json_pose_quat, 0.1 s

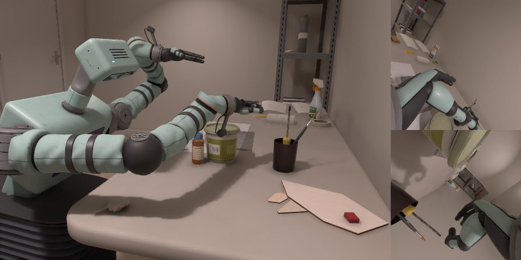R 720 215 934, 98 17 -7, -17 98 4, 11, tips 14 23 91, 14 56 92, 5 36 62. L 463 282 1087, 88 -46 -14, -44 -89 12, 81, tips 13 10 103, 18 -89 104, 3 -89 105. Camera 775 -768 1113, -26 93 -25, 96 28 1
{"right": {"position": [0.720, 0.215, 0.934], "rotation": [0.678, -0.048, 0.730, 0.072], "gripper": 0.011, "thumb": [0.014, 0.023, 0.091], "index": [0.014, 0.056, 0.092], "middle": [0.005, 0.036, 0.062]}, "left": {"position": [0.463, 0.282, 1.087], "rotation": [0.193, 0.742, -0.134, 0.628], "gripper": 0.081, "thumb": [0.013, 0.010, 0.103], "index": [0.018, -0.089, 0.104], "middle": [0.003, -0.089, 0.105]}}

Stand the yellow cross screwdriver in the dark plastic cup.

{"right": {"position": [0.694, 0.192, 0.955], "rotation": [0.679, -0.048, 0.729, 0.072], "thumb": [0.014, 0.022, 0.091]}, "left": {"position": [0.464, 0.282, 1.087], "rotation": [0.193, 0.743, -0.134, 0.627]}}
